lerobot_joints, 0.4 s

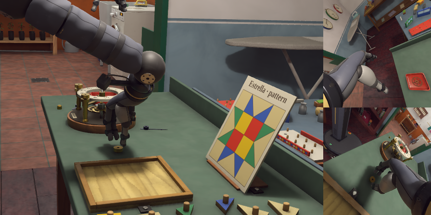R joints 86 80 -117 67 139 -75 -120, 391 -535 838, 1 0 -100, 0 100 0, 31, tips 15 24 124, 24 70 125, 6 70 126, -10 40 66, -22 39 60. L joints 84 6 -60 77 43 -99 56, 631 -25 1109, 0 0 -100, -100 0 0, 96, tips 15 12 123, 21 -106 124, 4 -106 125, -13 -107 122, -28 -104 102. Torso joints 693. Base. Camera -137 -1465 1230, 55 79 -28, 83 -56 5
{"right_j1.pos": 85.9, "right_j2.pos": 79.9, "right_j3.pos": -117.0, "right_j4.pos": 67.5, "right_j5.pos": 139.2, "right_j6.pos": -75.3, "right_j7.pos": -119.8, "right_grip.pos": 33, "right_thumb_x.pos": 14.8, "right_thumb_y.pos": 23.8, "right_thumb_z.pos": 124.5, "right_index_x.pos": 24.2, "right_index_y.pos": 69.8, "right_index_z.pos": 125.4, "right_middle_x.pos": 6.4, "right_middle_y.pos": 70.5, "right_middle_z.pos": 125.6, "right_ring_x.pos": -9.9, "right_ring_y.pos": 40.0, "right_ring_z.pos": 65.8, "right_little_x.pos": -21.6, "right_little_y.pos": 39.1, "right_little_z.pos": 59.6, "left_j1.pos": 84.0, "left_j2.pos": 5.6, "left_j3.pos": -60.4, "left_j4.pos": 77.4, "left_j5.pos": 42.6, "left_j6.pos": -98.6, "left_j7.pos": 56.4, "left_grip.pos": 100, "left_thumb_x.pos": 15.1, "left_thumb_y.pos": 12.0, "left_thumb_z.pos": 123.1, "left_index_x.pos": 21.1, "left_index_y.pos": -105.7, "left_index_z.pos": 124.2, "left_middle_x.pos": 4.0, "left_middle_y.pos": -106.2, "left_middle_z.pos": 125.3, "left_ring_x.pos": -12.5, "left_ring_y.pos": -106.9, "left_ring_z.pos": 121.5, "left_little_x.pos": -28.1, "left_little_y.pos": -104.4, "left_little_z.pos": 102.2, "t1.pos": 693.4, "forward.pos": 0.0, "left.pos": 0.0, "turn_left.pos": 0.0}

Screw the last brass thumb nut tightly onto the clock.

{"right_j1.pos": 84.1, "right_j2.pos": 79.0, "right_j3.pos": -117.0, "right_j4.pos": 66.3, "right_j5.pos": 140.4, "right_j6.pos": -74.4, "right_j7.pos": -121.1, "right_grip.pos": 33, "right_thumb_x.pos": 14.7, "right_thumb_y.pos": 23.8, "right_thumb_z.pos": 124.6, "right_index_x.pos": 24.1, "right_index_y.pos": 69.8, "right_index_z.pos": 125.4, "right_middle_x.pos": 6.3, "right_middle_y.pos": 70.4, "right_middle_z.pos": 125.6, "right_ring_x.pos": -10.0, "right_ring_y.pos": 40.1, "right_ring_z.pos": 65.6, "right_little_x.pos": -21.3, "right_little_y.pos": 39.1, "right_little_z.pos": 59.4, "left_j1.pos": 84.1, "left_j2.pos": 5.5, "left_j3.pos": -60.4, "left_j4.pos": 77.3, "left_j5.pos": 42.6, "left_j6.pos": -98.6, "left_j7.pos": 56.3, "left_grip.pos": 100, "left_thumb_x.pos": 15.1, "left_thumb_y.pos": 12.0, "left_thumb_z.pos": 123.1, "left_index_x.pos": 21.1, "left_index_y.pos": -105.7, "left_index_z.pos": 124.2, "left_middle_x.pos": 4.0, "left_middle_y.pos": -106.2, "left_middle_z.pos": 125.3, "left_ring_x.pos": -12.5, "left_ring_y.pos": -106.9, "left_ring_z.pos": 121.5, "left_little_x.pos": -28.1, "left_little_y.pos": -104.4, "left_little_z.pos": 102.2, "t1.pos": 693.4, "forward.pos": 0.2, "left.pos": 0.0, "turn_left.pos": 0.0}
